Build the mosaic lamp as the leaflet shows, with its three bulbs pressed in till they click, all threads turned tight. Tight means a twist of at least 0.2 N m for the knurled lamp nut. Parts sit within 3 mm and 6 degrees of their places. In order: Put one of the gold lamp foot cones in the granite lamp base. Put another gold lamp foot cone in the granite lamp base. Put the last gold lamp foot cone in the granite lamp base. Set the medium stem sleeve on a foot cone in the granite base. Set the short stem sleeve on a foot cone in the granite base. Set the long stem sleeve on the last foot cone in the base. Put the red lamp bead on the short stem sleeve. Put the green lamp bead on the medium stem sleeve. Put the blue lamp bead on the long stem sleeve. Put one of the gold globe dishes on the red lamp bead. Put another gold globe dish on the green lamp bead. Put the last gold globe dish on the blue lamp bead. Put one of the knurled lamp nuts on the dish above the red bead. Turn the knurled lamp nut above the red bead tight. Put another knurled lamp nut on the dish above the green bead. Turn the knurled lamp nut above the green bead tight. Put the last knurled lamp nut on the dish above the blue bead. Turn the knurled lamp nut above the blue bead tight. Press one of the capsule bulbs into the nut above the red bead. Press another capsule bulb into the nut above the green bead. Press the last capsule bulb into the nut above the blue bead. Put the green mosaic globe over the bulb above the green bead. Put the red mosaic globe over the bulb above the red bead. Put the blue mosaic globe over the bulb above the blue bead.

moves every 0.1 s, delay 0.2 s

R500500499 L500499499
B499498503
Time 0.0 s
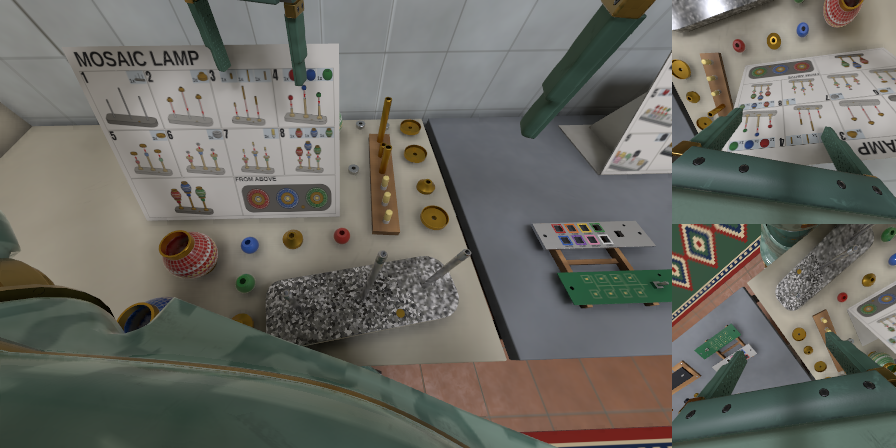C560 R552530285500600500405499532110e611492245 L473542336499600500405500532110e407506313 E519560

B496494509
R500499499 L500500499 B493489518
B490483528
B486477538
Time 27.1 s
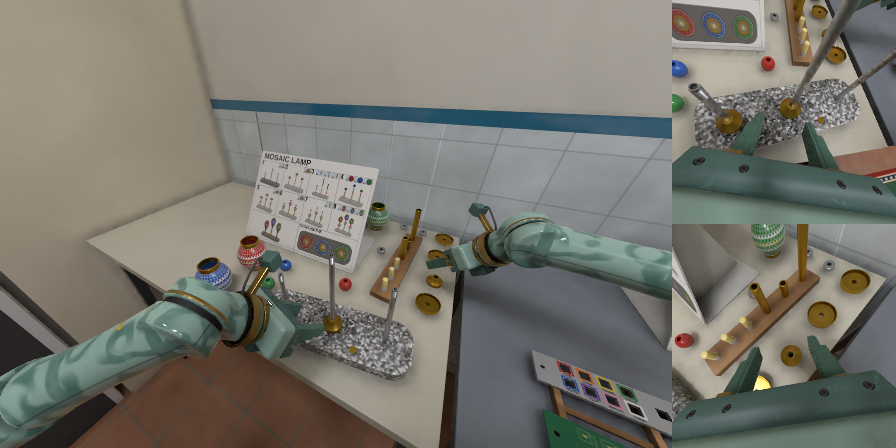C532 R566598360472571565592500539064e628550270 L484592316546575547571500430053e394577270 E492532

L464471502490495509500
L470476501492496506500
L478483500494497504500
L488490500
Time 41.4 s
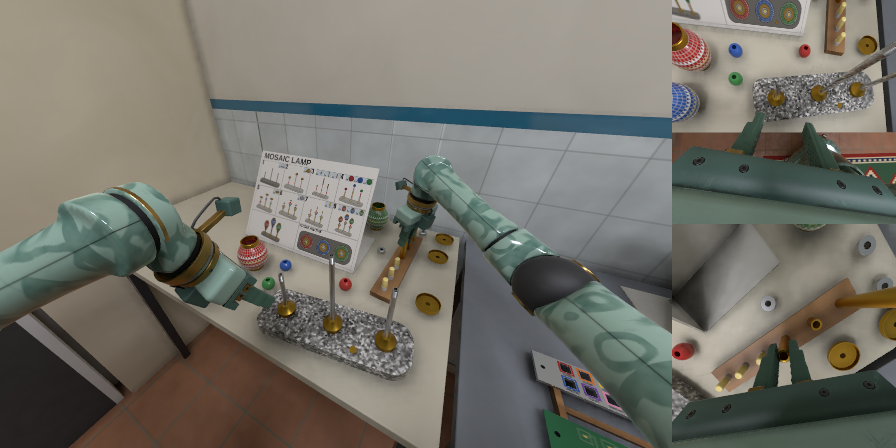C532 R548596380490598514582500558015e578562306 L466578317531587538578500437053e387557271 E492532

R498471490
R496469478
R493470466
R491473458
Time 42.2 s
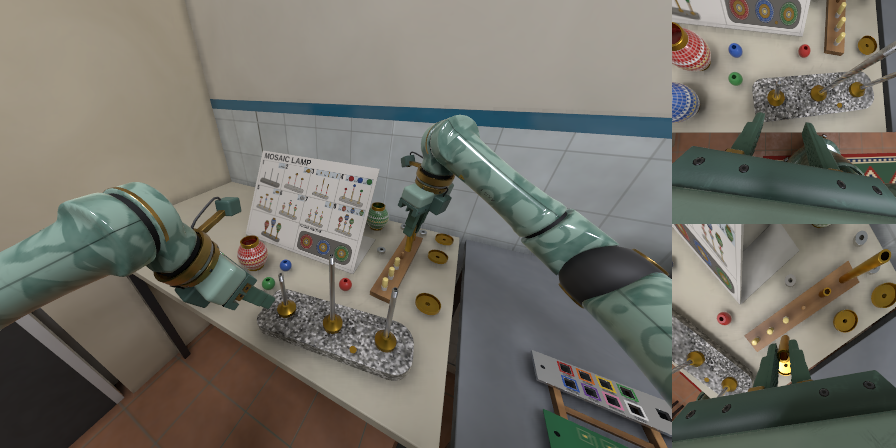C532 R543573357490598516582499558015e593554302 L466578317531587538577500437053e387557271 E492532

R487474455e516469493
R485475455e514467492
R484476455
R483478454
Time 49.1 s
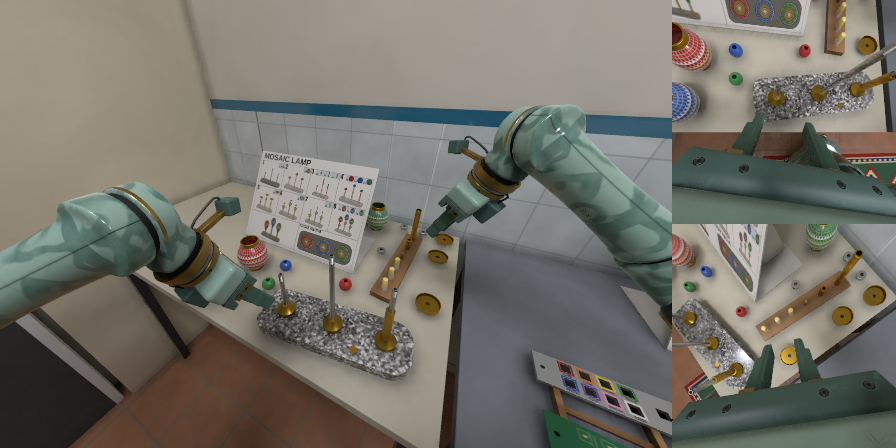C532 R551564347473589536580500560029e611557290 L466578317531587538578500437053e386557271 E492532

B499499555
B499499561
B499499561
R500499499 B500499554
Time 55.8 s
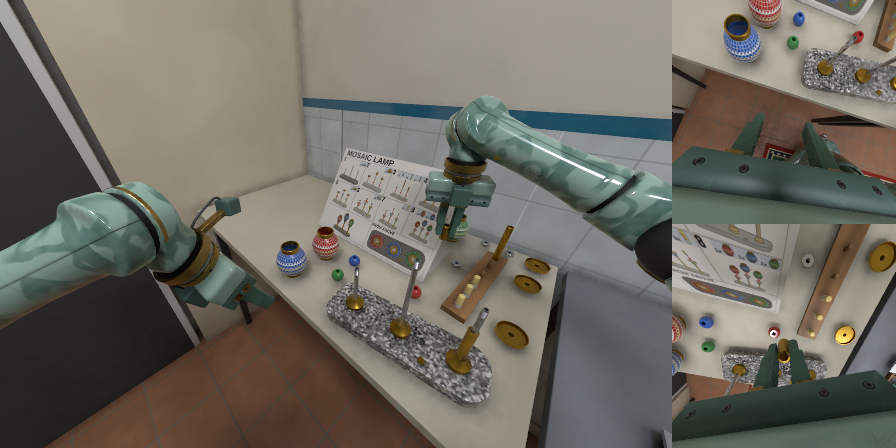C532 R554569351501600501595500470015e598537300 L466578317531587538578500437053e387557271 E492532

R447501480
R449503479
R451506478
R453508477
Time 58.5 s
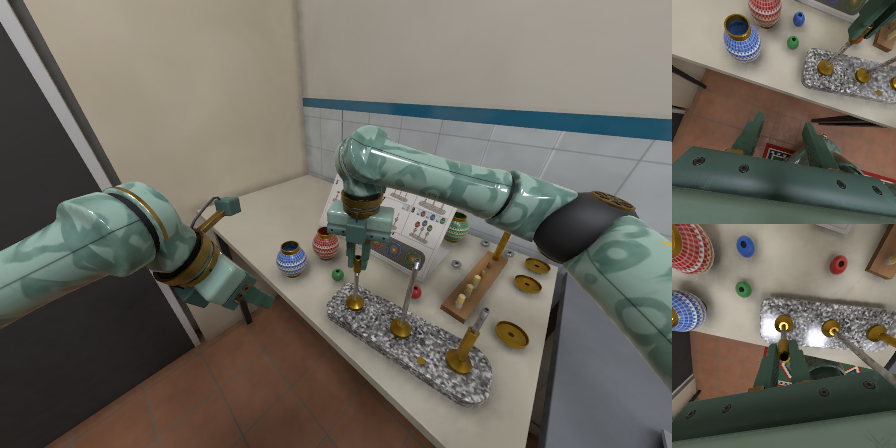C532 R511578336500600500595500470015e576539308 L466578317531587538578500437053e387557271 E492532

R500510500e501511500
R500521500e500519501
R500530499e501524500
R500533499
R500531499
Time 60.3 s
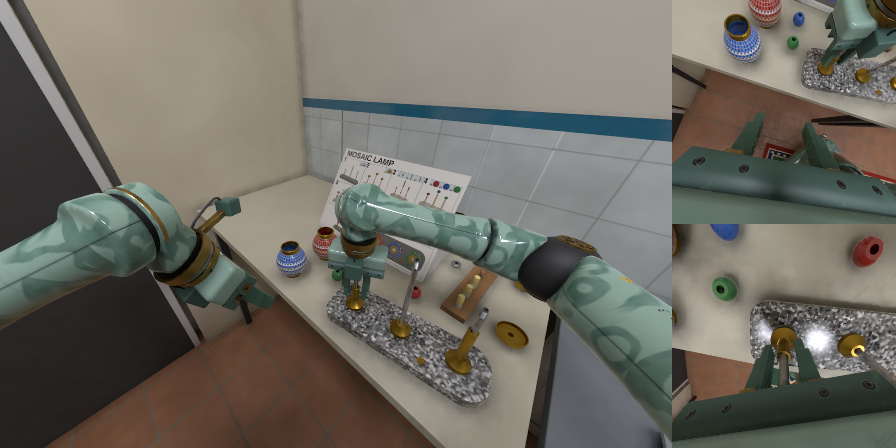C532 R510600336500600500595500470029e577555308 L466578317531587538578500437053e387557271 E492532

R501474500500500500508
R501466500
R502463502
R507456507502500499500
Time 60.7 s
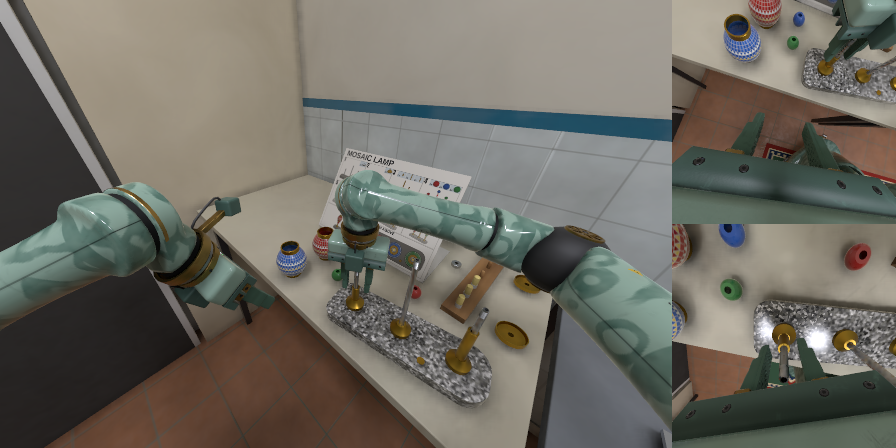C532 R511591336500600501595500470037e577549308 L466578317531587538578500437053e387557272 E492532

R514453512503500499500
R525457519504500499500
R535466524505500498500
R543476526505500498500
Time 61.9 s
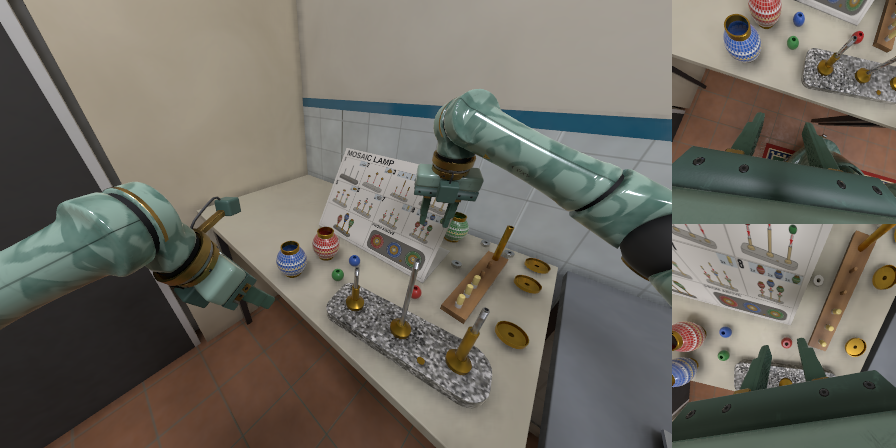C532 R560567359505598519596500471037e602541298 L466578317531587538577500437053e387557271 E492532

R556509510504500498500
R556508511504501499500
R555508512505501498500
R554508513504500498500
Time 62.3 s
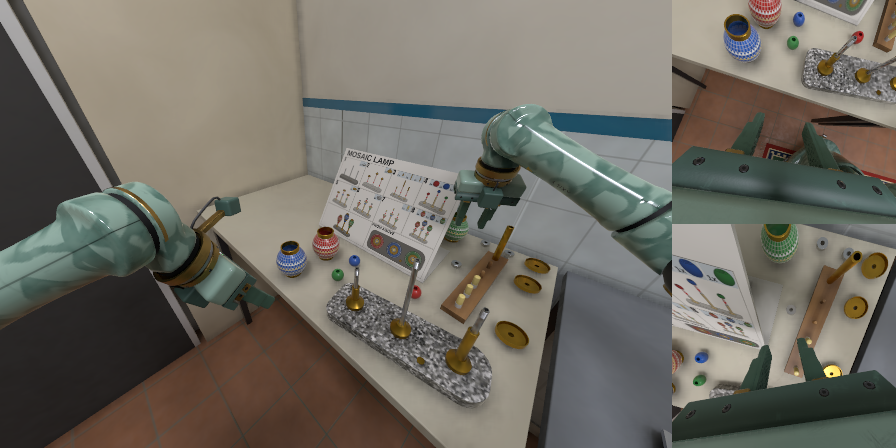C532 R584571364507597524595500470037e611547291 L466578317531587538577500437053e386557271 E492532

R554507516504500498500
R552504521504500499500
R546502524504500499500
R535500522504500498500
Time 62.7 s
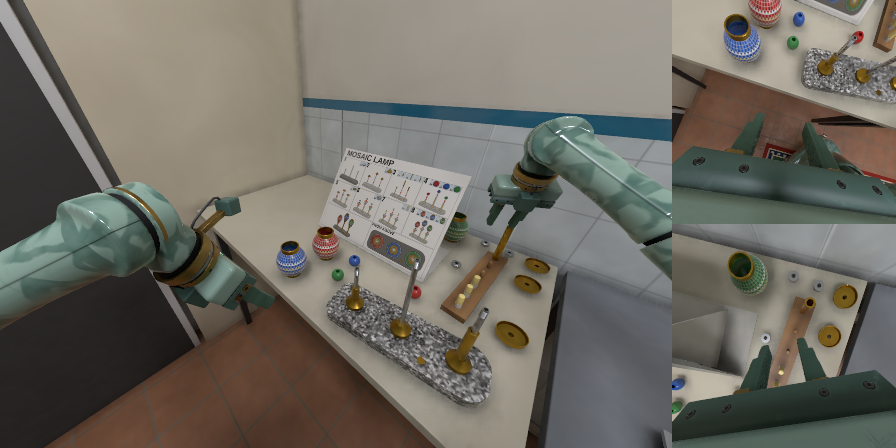C532 R607574371509595529595500470037e613550289 L466578317531587538578500437053e386557271 E492532

R525499519
R513498511502500499500
hold
hold
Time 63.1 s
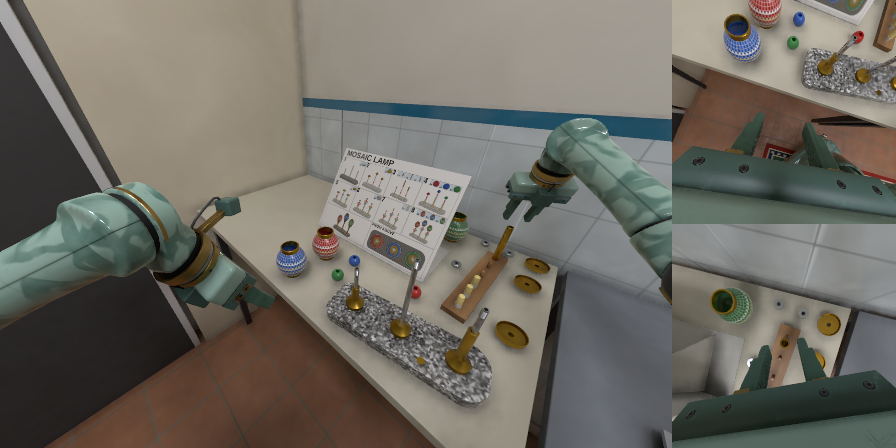C532 R619575379510594532596500470037e609548293 L466578317531587538578500437053e387557271 E492532

hold
hold
hold
R499499500
R498499500
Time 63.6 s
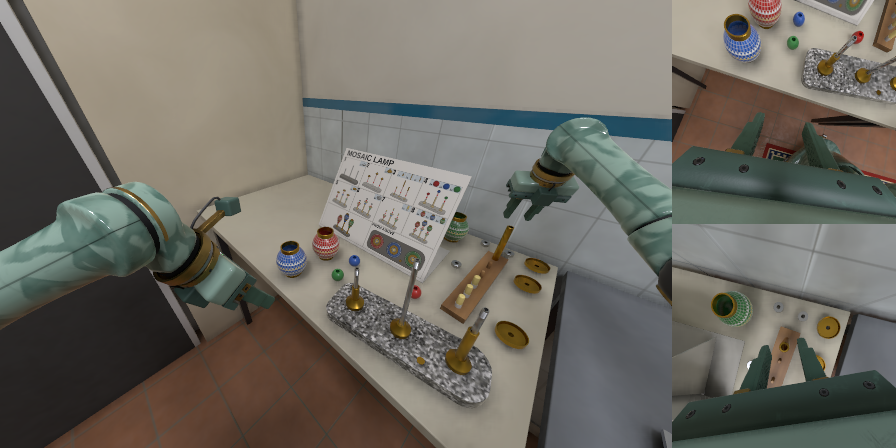C532 R619575379510594533596500470037e609548293 L466578317531587538578500437053e387557271 E492532

hold
hold
hold
R499508499
R498516499
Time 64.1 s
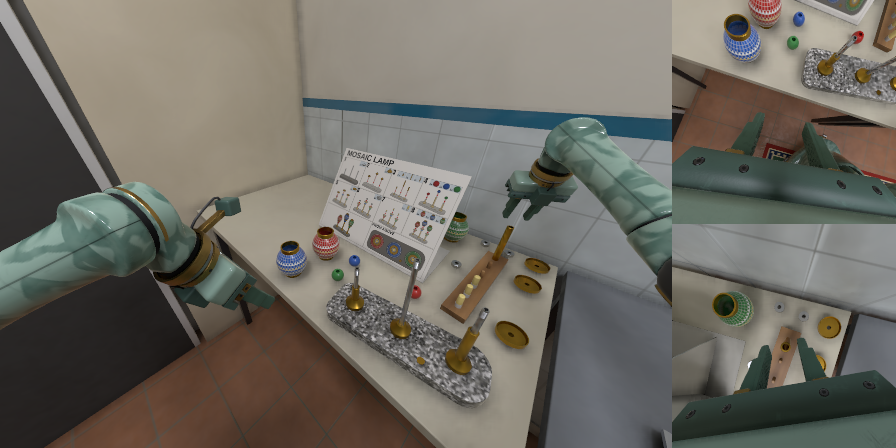C532 R619575379510594533595500470037e609548293 L466578317531587538578500437053e386557271 E492532

R499520500
R500520500
R500518499
R500514499
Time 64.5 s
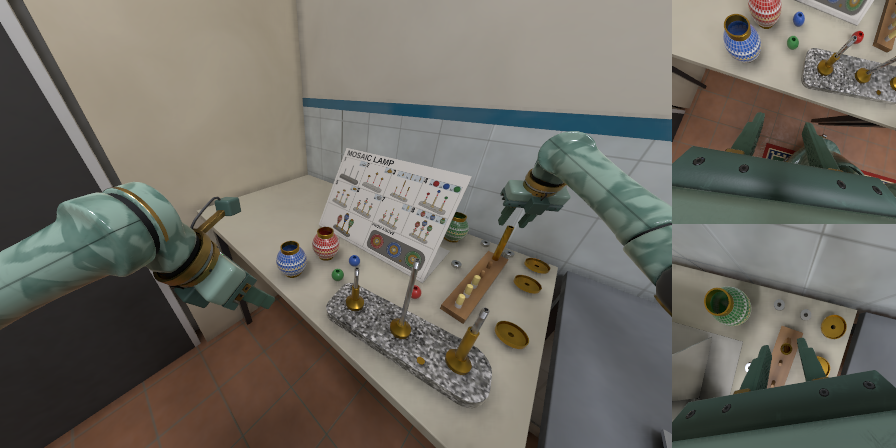C532 R618583379510594533595500470037e610552292 L466578317531587538578500437053e387557271 E492532

R500508499
hold
hold
hold
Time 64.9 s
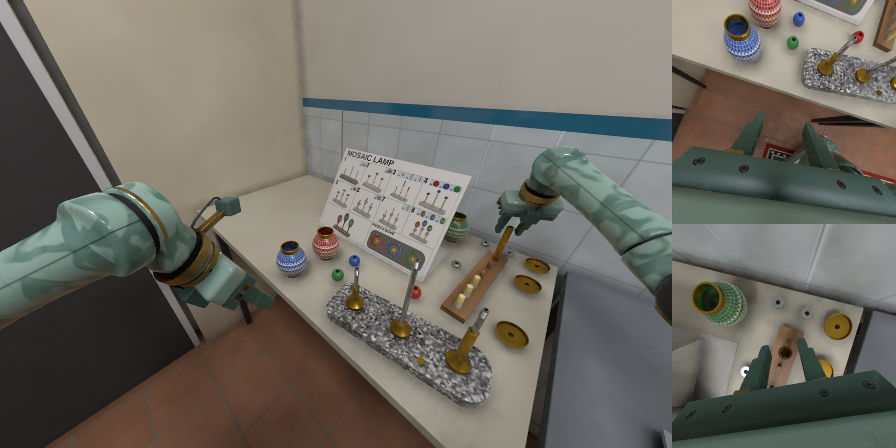C532 R618587379510594533595500470037e611554291 L466578317531587538578500437053e387557271 E492532

R500500500500500500463
hold
R500499499
R500499499
R500494499
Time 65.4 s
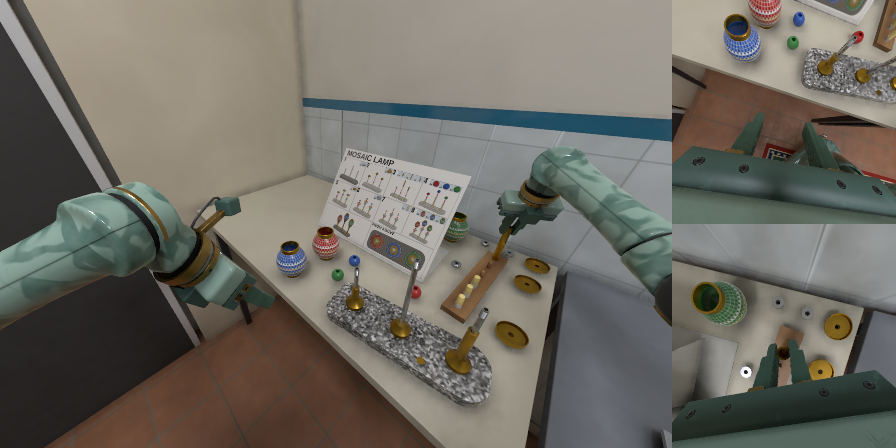C532 R618587379510594533595500470016e610554291 L466578317531587538578500437053e387557271 E492532

R500485499
R498475499500499500500
R496468497500497500500
R490464492500493500500
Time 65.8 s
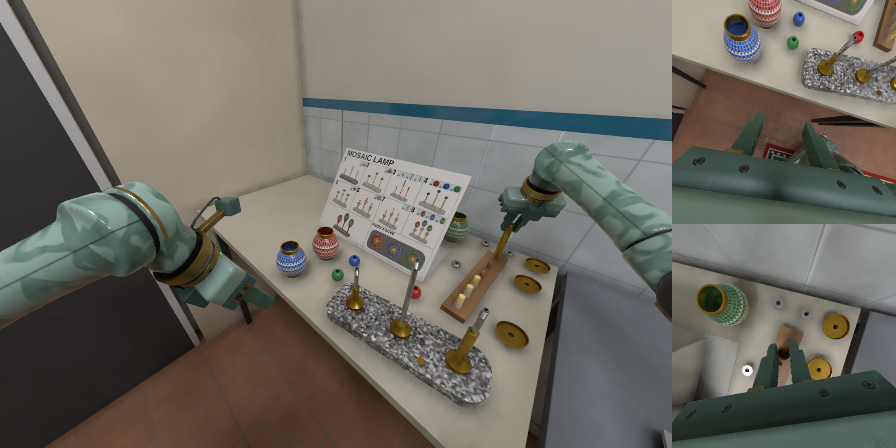C532 R618582379510594533596500471016e610552292 L466578317531587538578500437053e386557271 E492532

R480462485500487500500
R470464479500483500500
R462470474500482501500
R458476470499481501500
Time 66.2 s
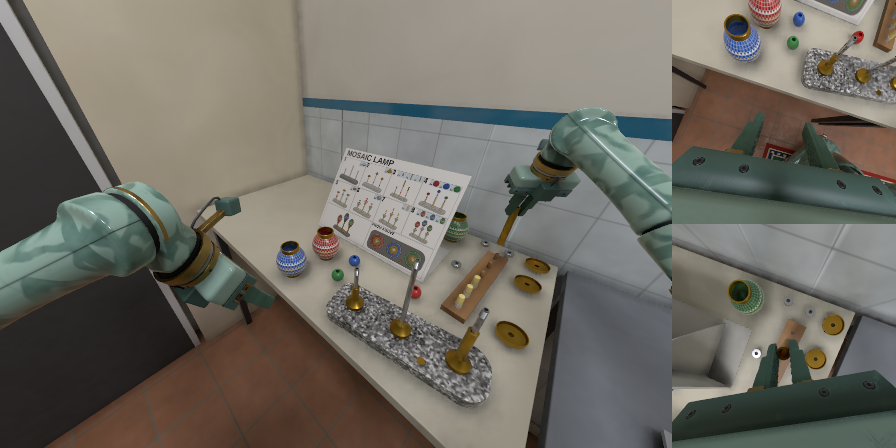C532 R610566374505594535599500487016e612548290 L466578317531587538577500437053e386557271 E492532

R456481468499481501500
R456483468499481500500
R455484467499481500500
R456484467499481501500
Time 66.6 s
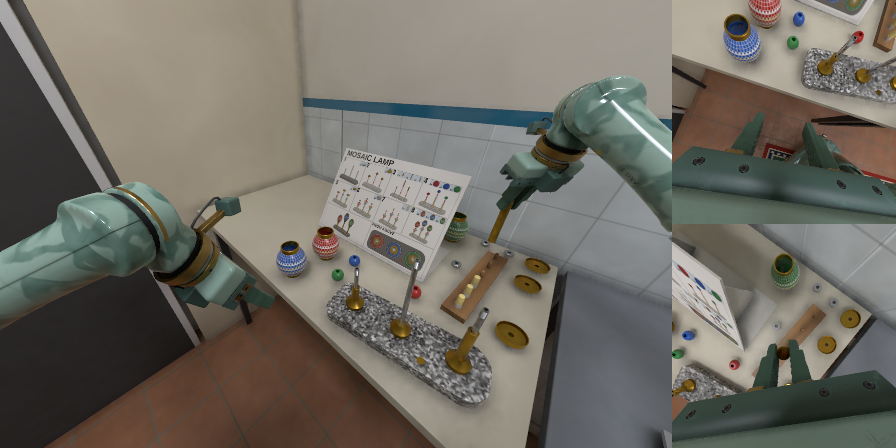C532 R592558361495594535599499515016e617546285 L466578317531587538577500437053e386557271 E492532

R456483467499482501500
R456482467499483501500
R457481467499484500500
R457480466499485500500
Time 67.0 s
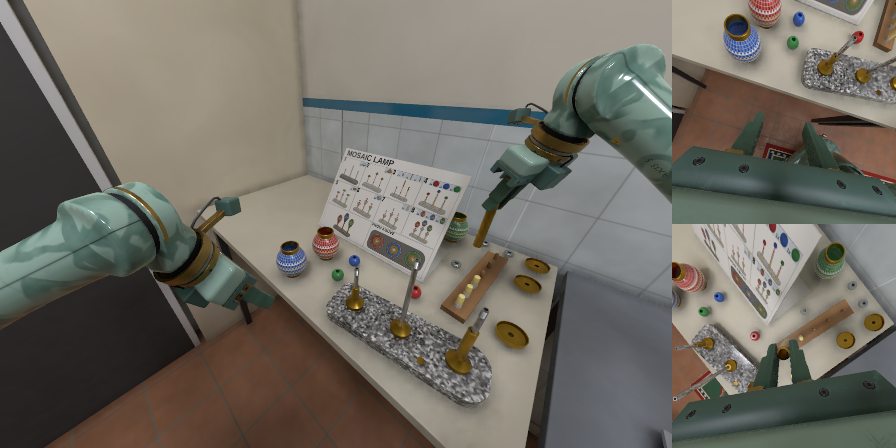C532 R574551347487594532592499539016e618542284 L466578317531587538577500437053e386557271 E492532

R458480467499487501500
R458479466499488501500
R458479466499489501500
R459480466500491500500e489474505
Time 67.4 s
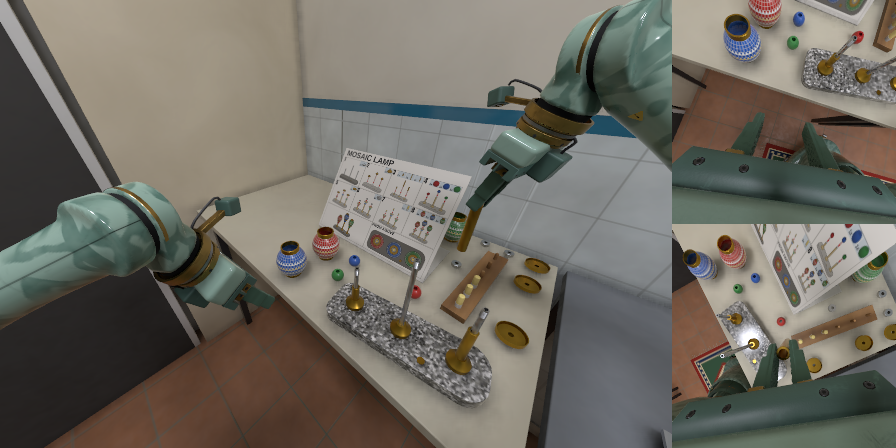C532 R556542334481594529582500557016e615535287 L466578317531587538578500437053e386557271 E492532

R461481467500492500500e488472504
R466483471499494501500
R473487477499495501500
R483492485
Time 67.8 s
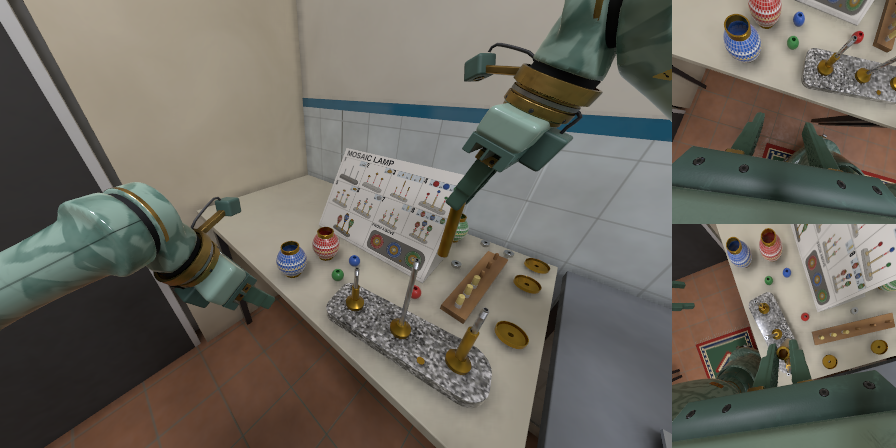C532 R540535321478594526575500566016e610525290 L466578317531587538578500437053e387557272 E492532

R492496493
hold
hold
hold
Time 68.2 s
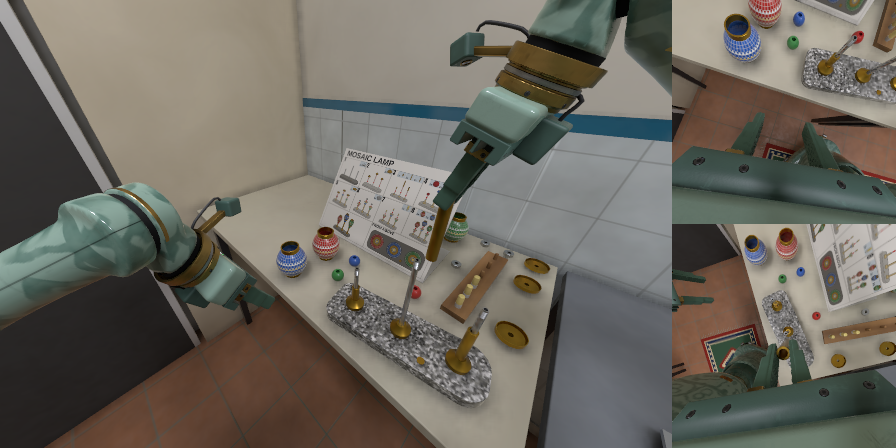C532 R535533317477594525574500567016e607522290 L466578317531587538578500437053e387557271 E492532

hold
hold
R501499499
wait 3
R494500504
R489502509
R490505508
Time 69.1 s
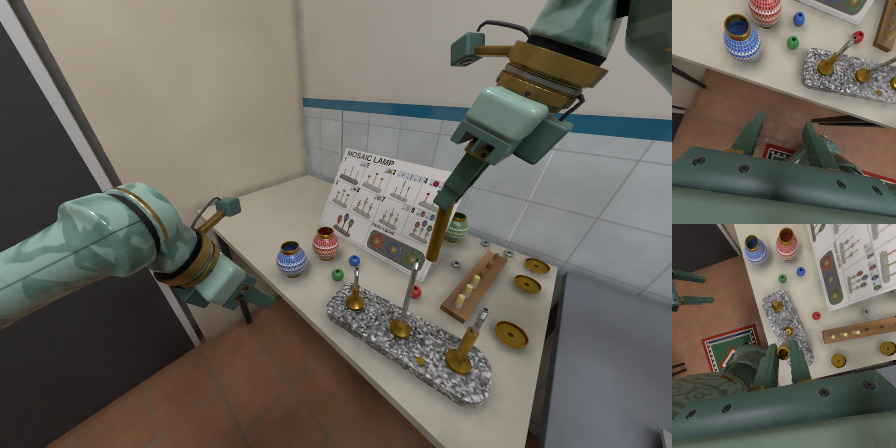C532 R535533318477594525574500567016e606522291 L466578317531587538578500437053e386557272 E492532

R494508504
R498509501
R500509499
R500505499
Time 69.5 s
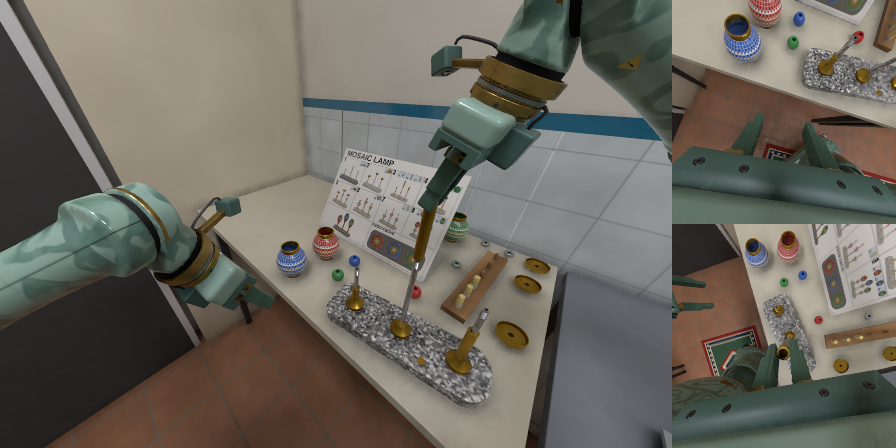C532 R532537320477594525574500567016e604524293 L466578317531587538578500437053e386557271 E492532

R500501499500499500500
hold
hold
R500510499
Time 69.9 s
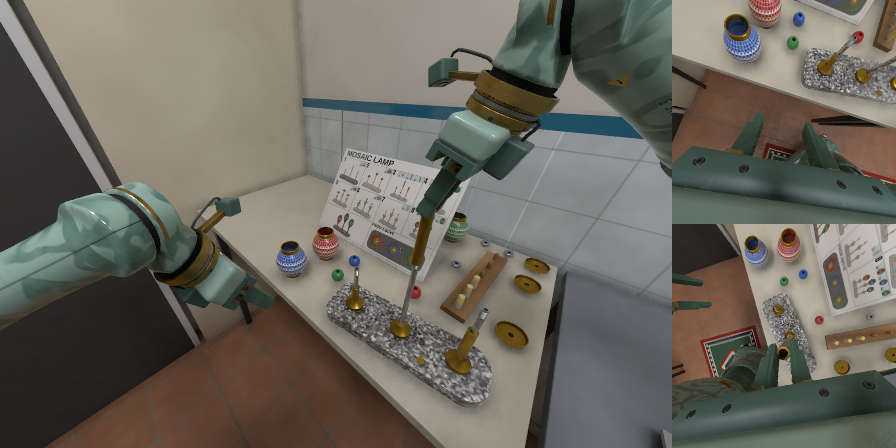C532 R532538320477594525573500568016e605525294 L466578317531587538578500437053e387557271 E492532

R500522499
R500532499
R500538499
R500541499
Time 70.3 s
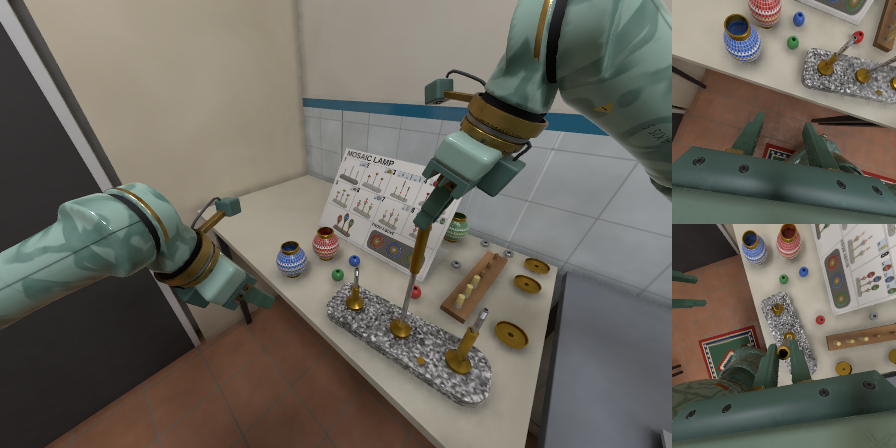C532 R532546320477594525573500568016e606531294 L466578317531587538578500437053e387557271 E492532

R500541499
R500540499
R499540499
R499535499
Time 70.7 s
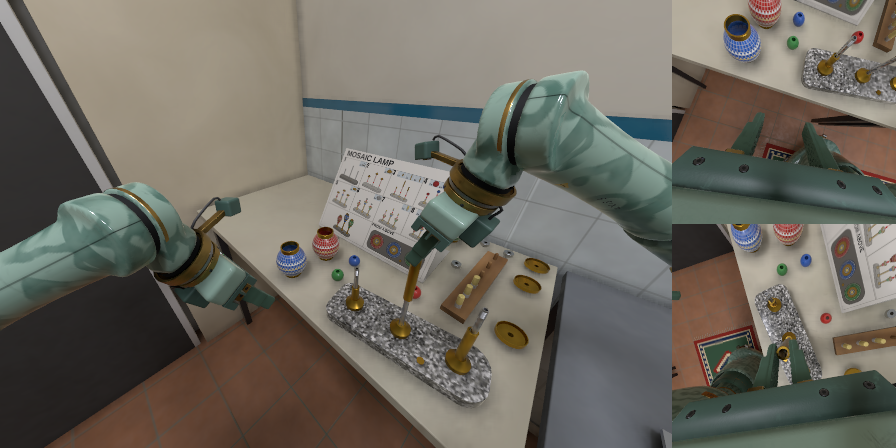C532 R532564320477594525573500568016e609544293 L466578317531587538577500437053e386557271 E492532

R499528499
R499520499
R499513499
R499506500
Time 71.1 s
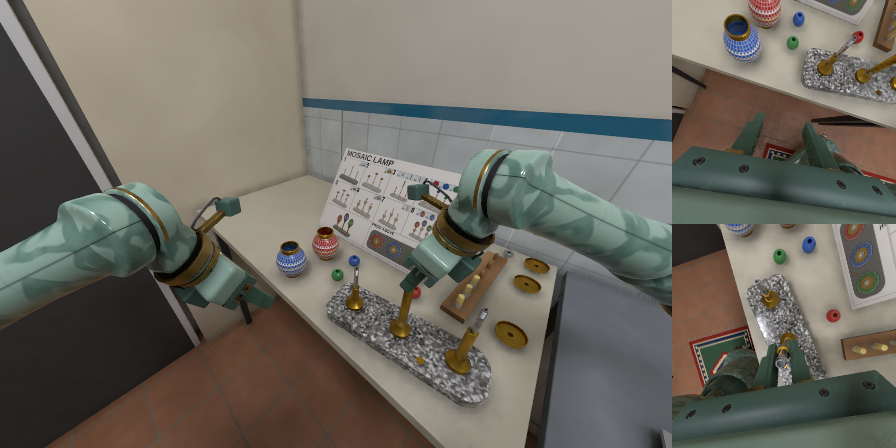C532 R532577321477594525574500568016e610553291 L466578317531587538578500437053e386557271 E492532

hold
R499500500
hold
R499500500500500500513
hold
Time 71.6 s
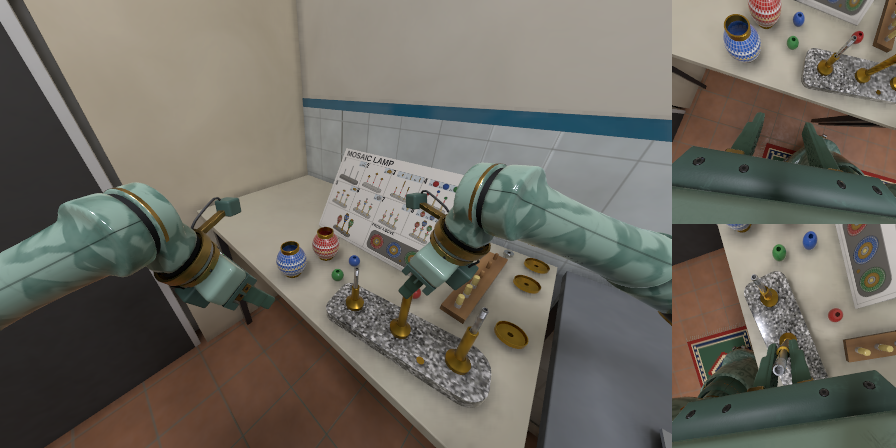C532 R532579321477594525574500568016e610554291 L466578317531587538578500437053e386557272 E492532

hold
hold
R500499499
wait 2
R503489497
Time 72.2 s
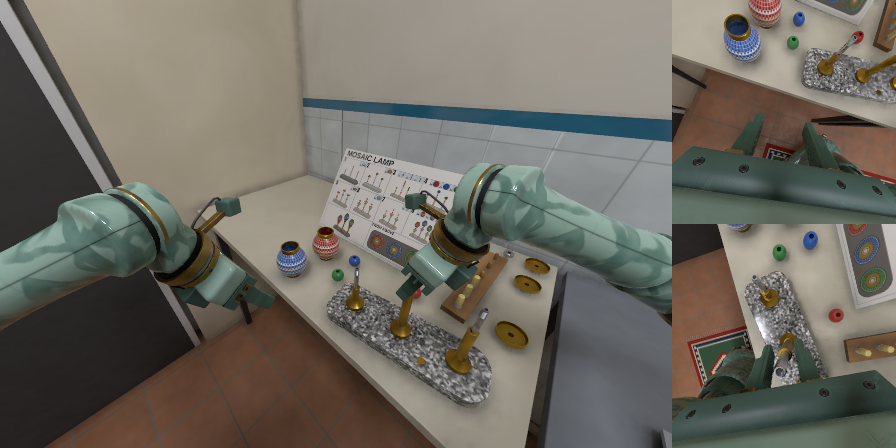C532 R532579321477594525574500568029e610554291 L466578317531587538578500437053e387557271 E492532

R505479494500500500526
R507473492
R510475492499500499500
R521489494495500496500
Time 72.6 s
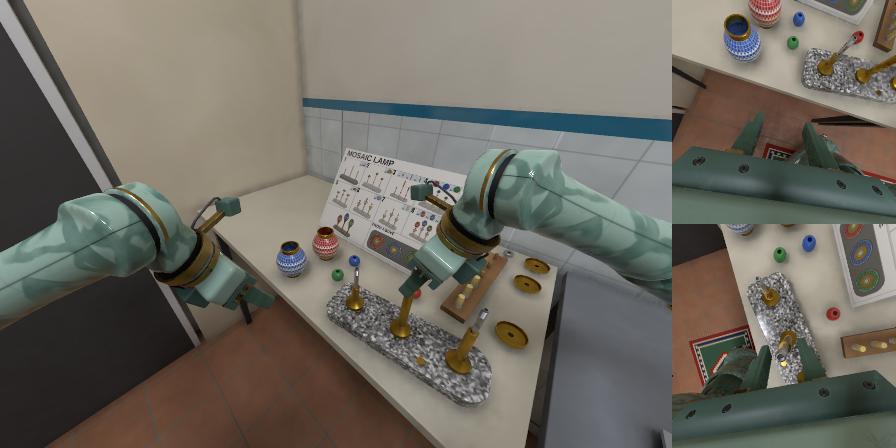C532 R534572319477594525573500568055e612549291 L466578317531587538578500437053e387557271 E492532

R533507497491500492500
R536523504490500491500
R532531513492500492500
R521535523495500494500
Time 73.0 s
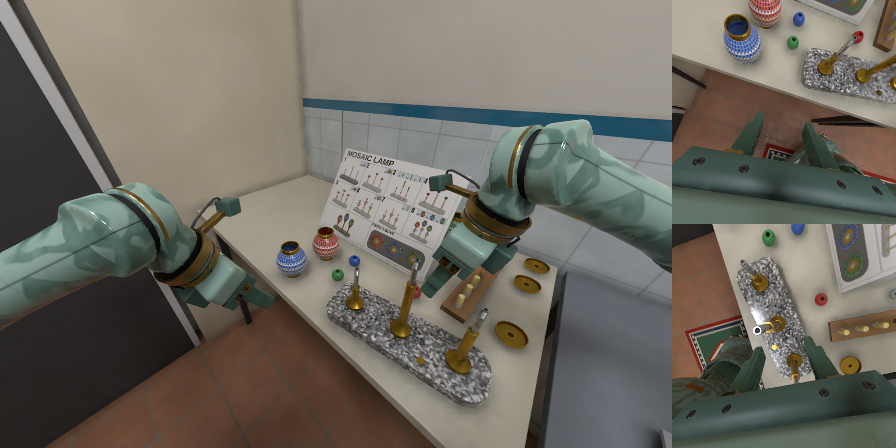C532 R545573318485598515573500568055e617546286 L466578317531587538577500437053e386557272 E492532

R510535530
R501534535501500500500
R497531538503500502500
R494529538505500503500
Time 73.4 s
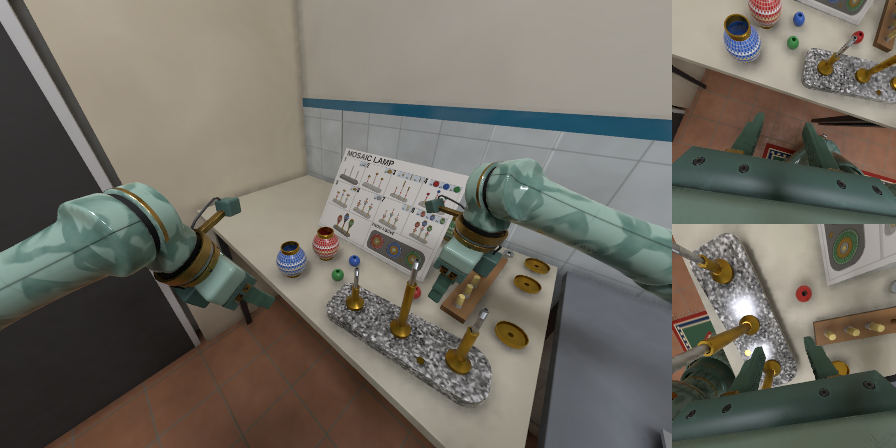C532 R551588330490599511573500568055e615555287 L466578317531587538578500437053e387557271 E492532

R494526536506500504500
R496520530506500505500
R497513523505500504500e493519500
R498506512504500502500
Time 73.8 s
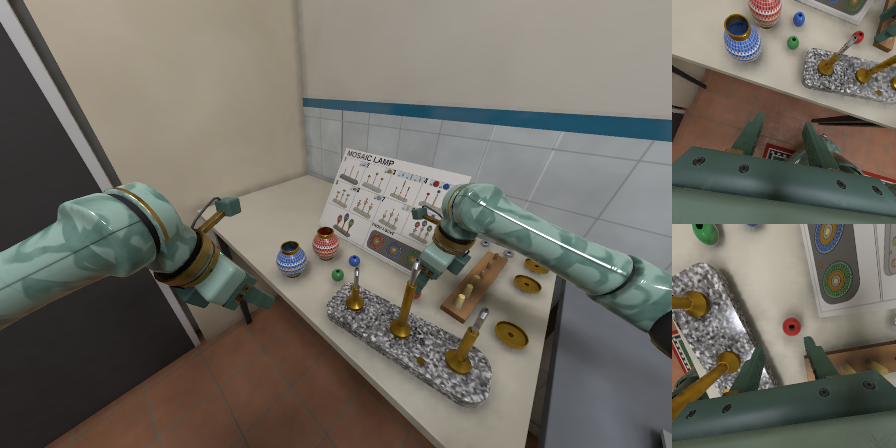C532 R549599345484597516573501568055e610565289 L466578317531587538578500437053e387557271 E492532

hold
R499499500
hold
R500501500
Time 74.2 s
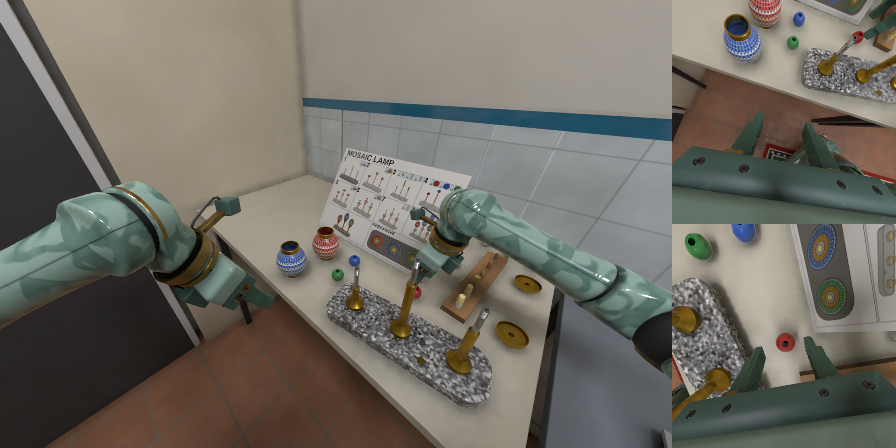C532 R549601348483597519573500568055e609568289 L466578317531587538577500437053e387557272 E492532

R500508500
R500516500
R499520500
R499520500
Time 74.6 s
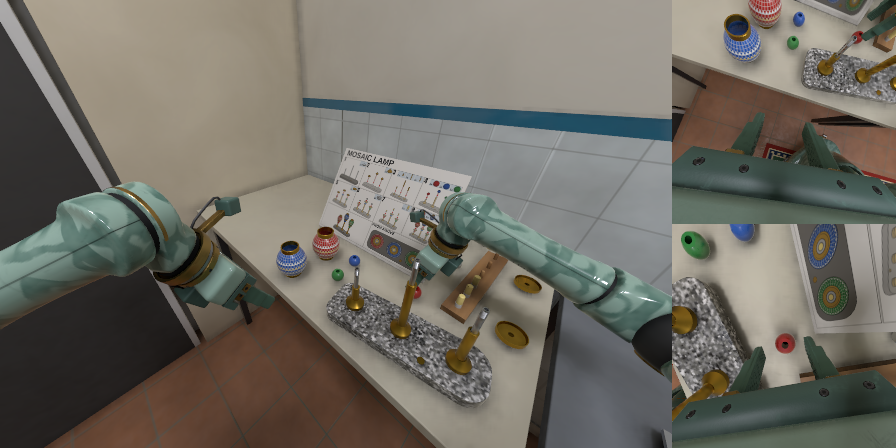C532 R549605348483597519573500568055e609570288 L466578317531587538578500437053e387557272 E492532

R500519499
R501516499
R500509500
hold
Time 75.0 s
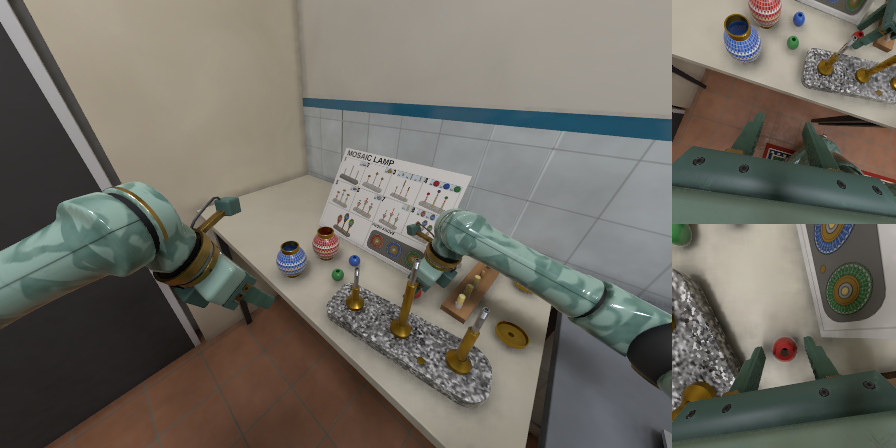C532 R549613348483597519573500568055e608574286 L466578317531587538578500437053e387557271 E492532

hold
R500499499
R500499499500500500460
R500499499500500500460
R500499500500500500460
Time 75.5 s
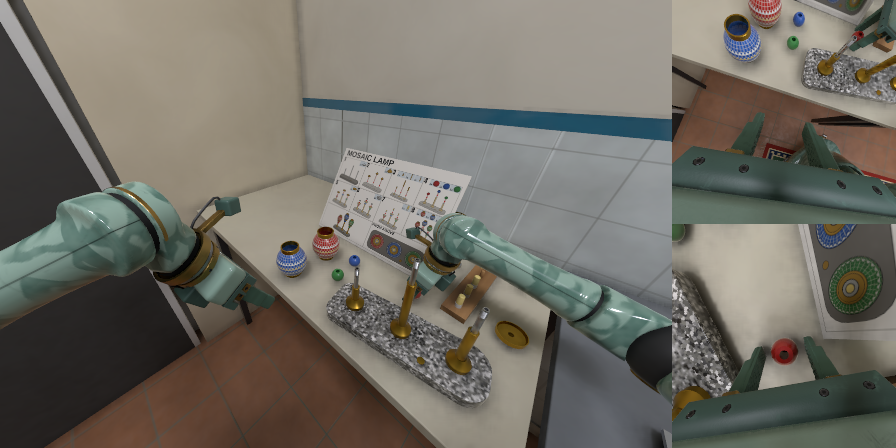C532 R549614348483597519573500568050e608574286 L466578317531587538578500437053e387557271 E492532

R500499500500500500490
R500498499500500500490
R500490499500500500490
R499481499
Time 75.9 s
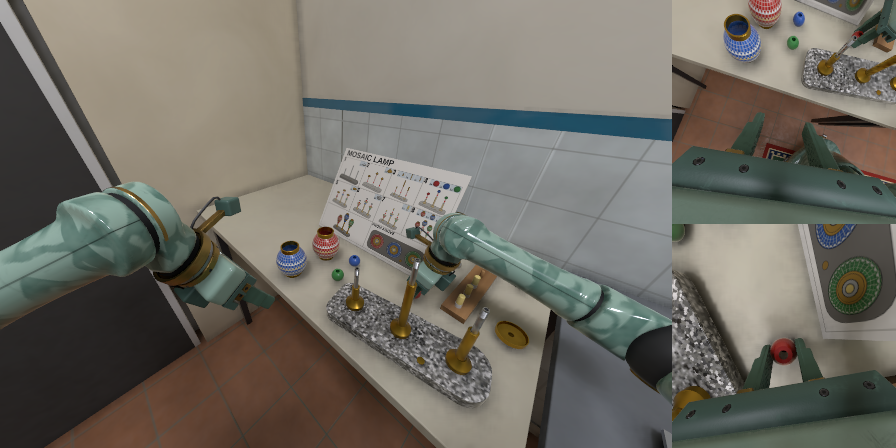C532 R549613348483597519573500568032e608574286 L466578317531587538578500437053e387557271 E492532

R494471499
R488464500
R480459499
R473458498
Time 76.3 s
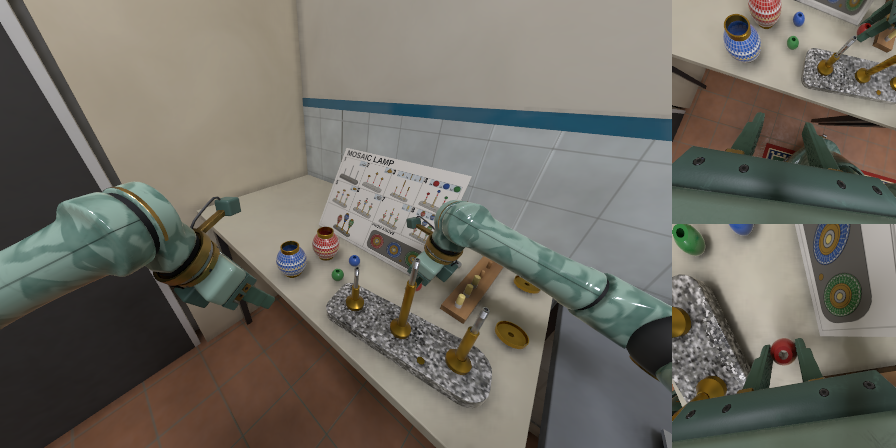C532 R546602348483597519573500568032e607568290 L466578317531587538578500437053e386557271 E492532

R470459496
R468461493500500501500
R466465487
R465469481
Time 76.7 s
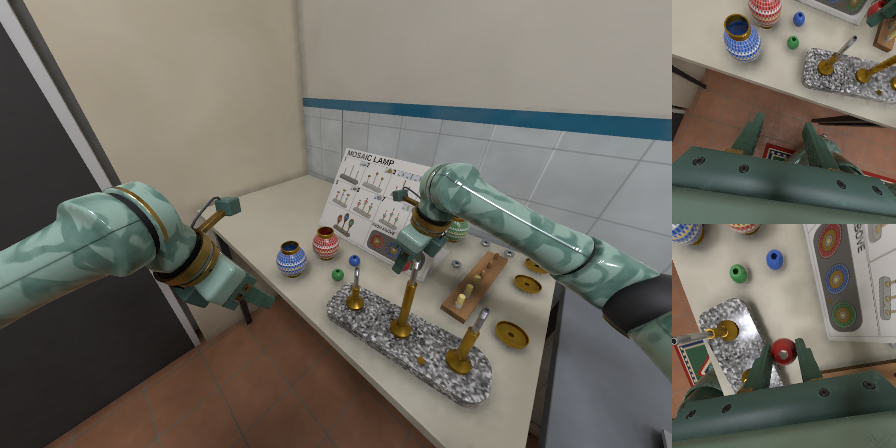C532 R534585346482597519573500568032e600559298 L466578317531587538578500437053e387557271 E492532

R466478476
R468487472
R475495475
R482498480
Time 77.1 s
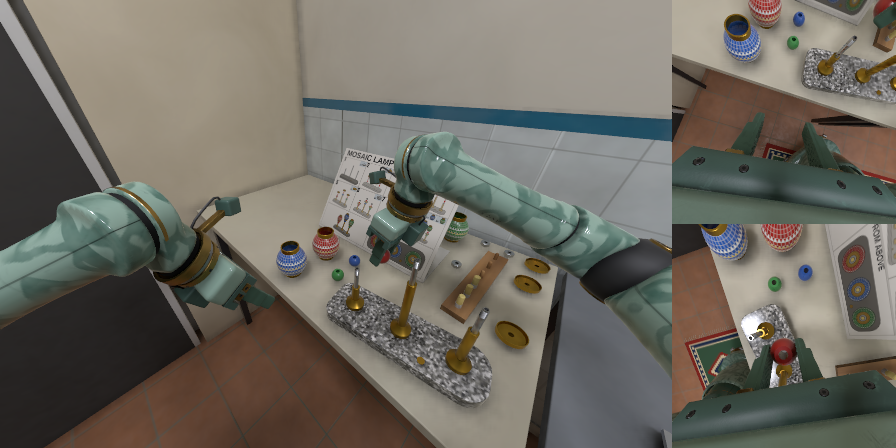C532 R520576337482597519573500568032e592550303 L466578317531587538578500437053e387557271 E492532

R491499489
R497499496
hold
hold
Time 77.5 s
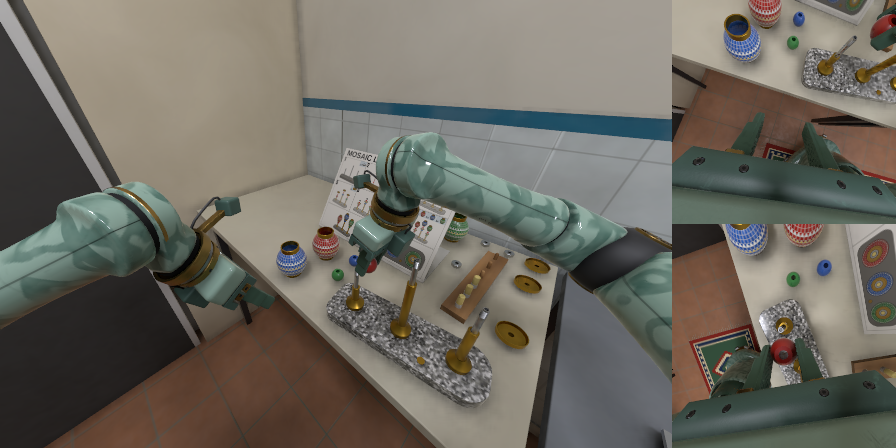C532 R515575332482597519573500568032e590549304 L466578317531587538578500437053e387557271 E492532

R494500507
R488502513
R488506511
R493508506
R497509502
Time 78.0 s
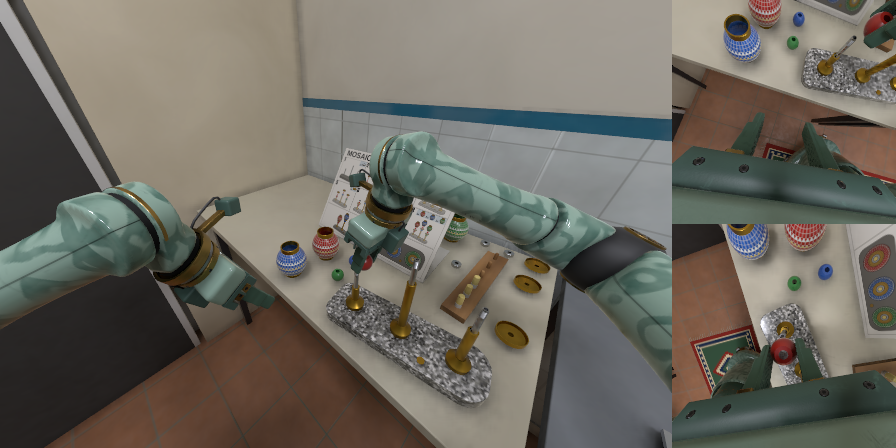C532 R511576335482597518573500568032e586550306 L466578317531587538578500437053e387557271 E492532

R499510500
R500506500
hold
hold
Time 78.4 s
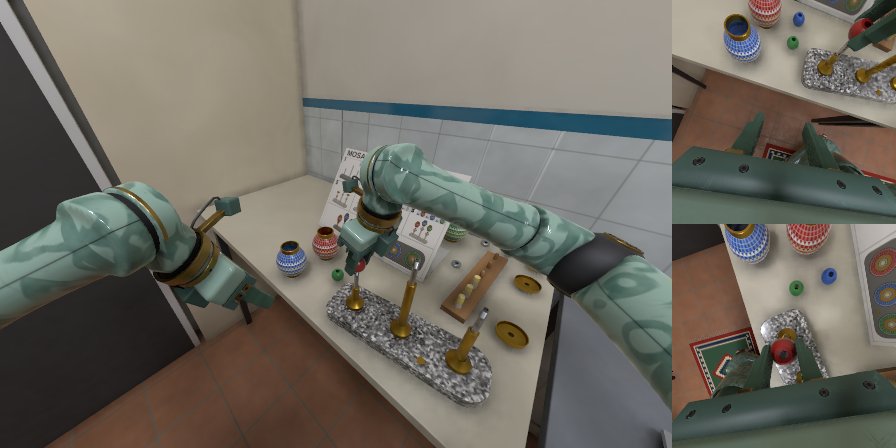C532 R510580336482597519573500568032e585553306 L466578317531587538578500437053e387557271 E492532

hold
R500509499
R500519499
R500524500
R501522500
